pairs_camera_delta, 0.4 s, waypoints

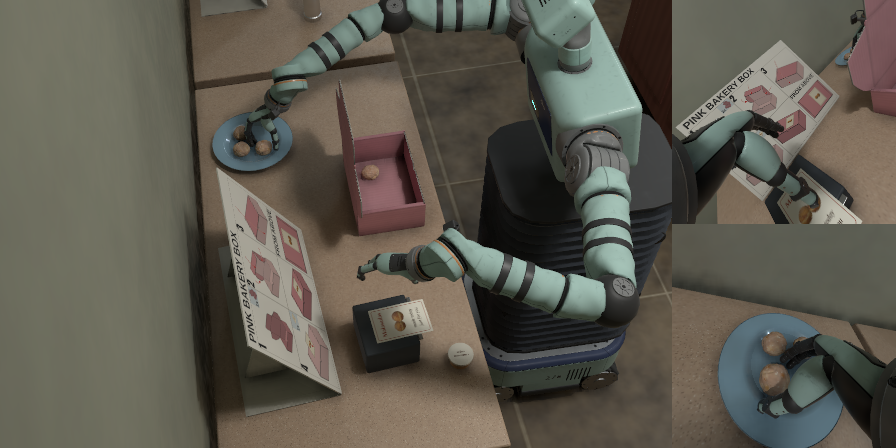R -177 -196 2020, 10 84 54, -85 -20 48, 56, tips 13 5 105, 18 74 105, 3 74 105. L 102 100 1577, -1 41 91, 99 14 -5, 81, tips 13 10 103, 18 -89 104, 3 -90 105. Base. Camera 1496, -6 -61 -79

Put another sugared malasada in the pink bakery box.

R: position x=+0 y=+0 z=+0 rotation rx=+0.0 ry=+0.2 rz=+0.5 grip=-12 thumb thumb_x=+0 thumb_y=+7 thumb_z=+0 index index_x=+0 index_y=-9 index_z=+0 middle middle_x=+0 middle_y=-8 middle_z=+0 | L: position x=+0 y=+0 z=+0 rotation rx=-0.1 ry=-0.3 rz=-0.1 thumb thumb_x=+0 thumb_y=+0 thumb_z=+0
